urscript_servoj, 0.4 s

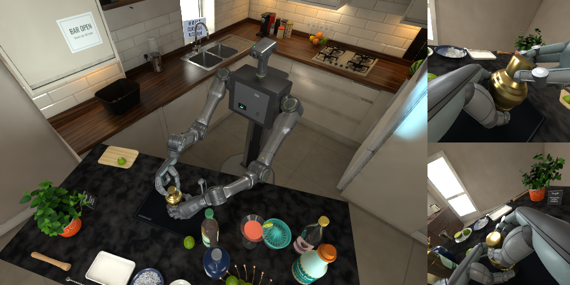R joints 64 -3 69 10 -67 66, 896 74 175, 30 75 -59, 93 -38 -1, 36, tips 22 27 148, 29 80 149, 8 81 149, -12 51 67, -26 49 60. L joints 56 14 59 -127 60 -151, 897 81 74, 4 -82 -57, -100 -5 0, 61, tips 18 -16 148, 24 -95 149, 5 -95 149, -15 -90 144, -33 -91 130. Torso joints 772. Camera 1159 586 1097, -51 -45 -73, -66 75 -1
servoj([1.1100, -0.0575, 1.2096, 0.1718, -1.1675, 1.1487]) # right
rq_move(175) # right
set_thumb([0.022, 0.027, 0.148]) # right
set_index([0.029, 0.080, 0.149]) # right
set_middle([0.008, 0.081, 0.149]) # right
set_ring([-0.012, 0.051, 0.067]) # right
set_little([-0.026, 0.049, 0.060]) # right
servoj([0.9709, 0.2442, 1.0285, -2.2178, 1.0509, -2.6313]) # left
rq_move(118) # left
set_thumb([0.018, -0.016, 0.148]) # left
set_index([0.024, -0.095, 0.149]) # left
set_middle([0.005, -0.095, 0.149]) # left
set_ring([-0.015, -0.090, 0.144]) # left
set_little([-0.033, -0.091, 0.130]) # left
set_torso([0.772])

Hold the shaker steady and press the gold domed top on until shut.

servoj([1.1242, -0.0528, 1.2119, 0.1756, -1.1951, 1.1605]) # right
rq_move(209) # right
set_thumb([0.023, 0.069, 0.133]) # right
set_index([0.025, 0.060, 0.143]) # right
set_middle([0.007, 0.060, 0.140]) # right
set_ring([-0.012, 0.052, 0.066]) # right
set_little([-0.025, 0.049, 0.061]) # right
servoj([0.9682, 0.2445, 1.0383, -2.2211, 1.0539, -2.6249]) # left
rq_move(151) # left
set_thumb([0.019, -0.036, 0.145]) # left
set_index([0.025, -0.085, 0.148]) # left
set_middle([0.005, -0.087, 0.148]) # left
set_ring([-0.015, -0.088, 0.145]) # left
